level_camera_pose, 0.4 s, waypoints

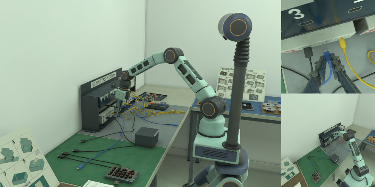R -152 643 1779, -26 96 9, 31 0 95, 15. Base. Camera 1536, 0 27 96, 100 -2 0
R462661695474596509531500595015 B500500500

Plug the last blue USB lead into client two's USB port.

R461661695474596509532500595000
